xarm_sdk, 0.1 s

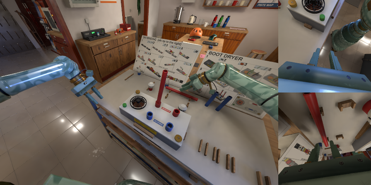R 663 -191 88, 25 54 -80, -91 42 0, 34. L 452 294 112, -12 -53 -84, -98 21 0, 32. Base. Camera 157 14 493, 71 12 -70, 17 -98 0
right.set_servo_cartesian([663.4, -190.9, 87.9, -180.0, 36.8, -114.8])
right.set_gripper_position(260)
left.set_servo_cartesian([451.8, 294.2, 111.6, 179.9, -33.0, -102.1])
left.set_gripper_position(243)
base.move(0.0, 0.0, 0.0)

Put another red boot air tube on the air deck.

right.set_servo_cartesian([664.8, -190.7, 81.2, -179.8, 37.5, -115.2])
left.set_servo_cartesian([451.7, 294.3, 111.6, 179.9, -33.1, -102.1])
base.move(0.1, -0.1, 0.0)
